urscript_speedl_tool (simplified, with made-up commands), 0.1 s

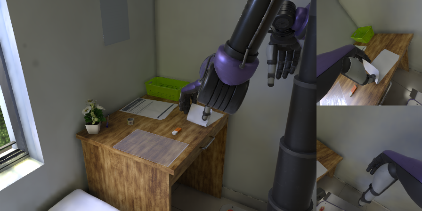R 546 429 1271, 0 100 0, 52 0 86, 118, tips 16 -21 214, 37 123 219, 7 123 219, -22 124 213, -48 128 191. L 209 642 1307, 2 100 1, 47 0 -88, 73, tips 28 -51 218, 37 -150 219, 7 -150 220, -22 -151 213, -48 -155 191. Camera 1445, -1 41 91, 100 2 0

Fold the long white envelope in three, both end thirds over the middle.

right: speedl(in_tool([0.000, 0.000, 0.000, 0.00, 0.00, 0.00]), a=5)
right: rq_move(76)
right: set_thumb([0.000, 0.000, 0.000])
right: set_index([0.000, 0.000, 0.000])
right: set_middle([0.000, 0.000, 0.000])
right: set_ring([0.000, 0.000, 0.000])
right: set_little([0.000, 0.000, 0.000])
left: speedl(in_tool([-0.003, -0.003, 0.085, 0.00, 0.00, 0.00]), a=5)
left: rq_move(144)
left: set_thumb([0.000, 0.000, 0.000])
left: set_index([0.000, 0.000, 0.000])
left: set_middle([0.000, 0.000, 0.000])
left: set_ring([0.000, 0.000, 0.000])
left: set_little([0.000, 0.000, 0.000])
